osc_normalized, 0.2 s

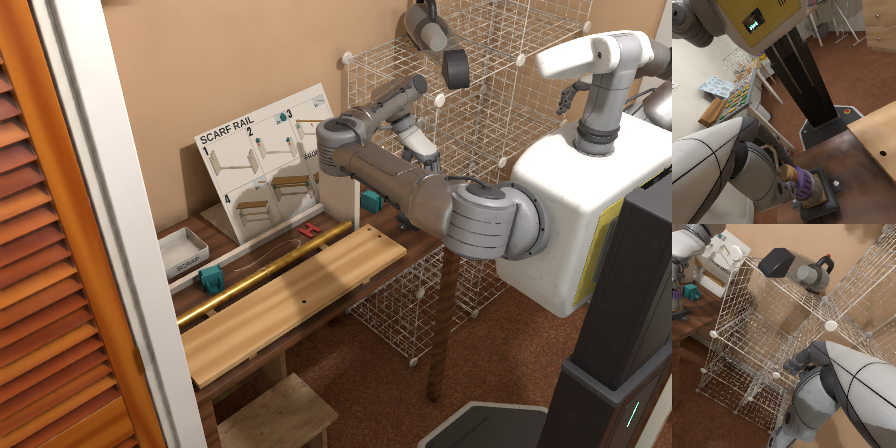R 355 -512 240, 0 0 -100, 100 0 0, 104, tips 9 -10 133, 25 112 135, 7 113 135, -11 113 131. L 534 -95 123, 0 0 -100, 98 22 0, 20, tips 15 -31 134, 25 -67 136, 7 -68 135, -12 -64 132. Base. Camera -406 933 1107, 61 -49 -63, -63 -77 -1

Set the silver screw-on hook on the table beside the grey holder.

[0.000, 0.000, 0.000, 0.000, 0.000, 0.000, -1.00, 0.000, 0.000, 0.000, 0.000, 0.000, 0.000, 0.000, 0.000, 0.000, 0.000, 0.000, 0.000, 0.005, -0.001, 0.001, 0.003, 0.002, 0.278, 0.90, 0.001, 0.036, 0.017, 0.005, -0.018, 0.011, 0.000, 0.000, 0.000, 0.000, 0.006, 0.000, 0.000, 0.000, 0.000]
